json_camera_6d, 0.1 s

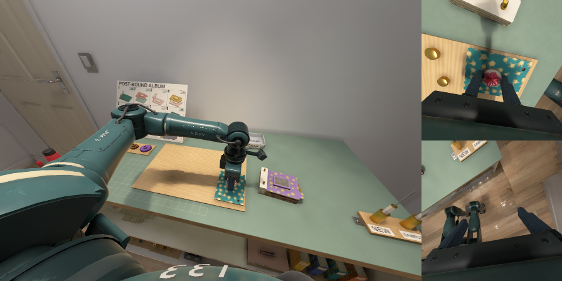R 459 183 97, 0 81 59, 87 29 -39, 110. L 76 154 519, 0 81 58, -23 57 -79, 40. Base. Head 29 36. Camera 457, 0 -81 -59
{"right": {"position": [0.459, 0.183, 0.097], "rotation": [0.486, -0.514, 0.707, 0.874, 0.286, -0.393], "gripper": 0.110}, "left": {"position": [0.076, 0.154, 0.519], "rotation": [0.973, 0.133, -0.188, -0.231, 0.568, -0.790], "gripper": 0.040}, "base": [0.000, 0.000, 0.000], "head": [0.507, 0.629]}

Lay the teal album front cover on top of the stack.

{"right": {"position": [0.459, 0.183, 0.097], "rotation": [0.486, -0.514, 0.707, 0.874, 0.286, -0.393], "gripper": 0.110}, "left": {"position": [0.081, 0.133, 0.505], "rotation": [0.967, 0.155, -0.204, -0.256, 0.562, -0.786], "gripper": 0.030}, "base": [0.000, 0.000, 0.000], "head": [0.507, 0.629]}
